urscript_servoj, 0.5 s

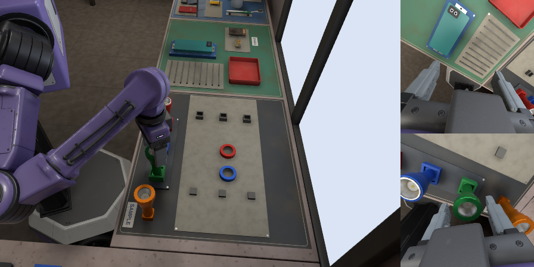R joints 141 123 49 138 19 144 136, 300 -408 119, 0 0 -100, 16 -99 0, 65. L joints 137 -3 25 70 8 -83 50, 581 82 230, 0 0 -100, 0 -100 0, 94. Torso joints 682. Base. Camera 224 -873 722, 26 60 -75, 94 -35 4
servoj([2.4530, 2.1436, 0.8471, 2.4115, 0.3282, 2.5136, 2.3771]) # right
rq_move(79) # right
servoj([2.3869, -0.0488, 0.4444, 1.2171, 0.1328, -1.4475, 0.8794]) # left
rq_move(0) # left
set_torso([0.682])
set_base([0.000, 0.000, 0.0000])

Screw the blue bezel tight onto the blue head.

servoj([2.4902, 1.9370, 0.8541, 2.2654, 0.5330, 2.4106, 1.9608]) # right
servoj([2.3842, -0.0499, 0.4443, 1.2132, 0.1335, -1.4494, 0.8798]) # left
set_base([0.000, 0.000, 0.0003])
